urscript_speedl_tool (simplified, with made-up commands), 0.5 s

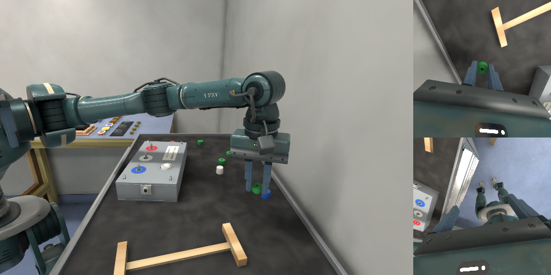R -386 157 313, 0 100 0, -71 0 -70, 110. L 119 265 394, 6 100 -1, -93 6 36, 23. Base. Camera 1457, 1 37 93, 100 -3 0

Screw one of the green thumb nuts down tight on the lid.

right: speedl(in_tool([0.000, 0.000, 0.000, 0.00, 0.00, 0.00]), a=5)
right: rq_move(0)
left: speedl(in_tool([-0.016, 0.229, -0.033, -0.05, 0.01, -0.28]), a=5)
left: rq_move(227)
set_base([0.000, 0.000, 0.000])
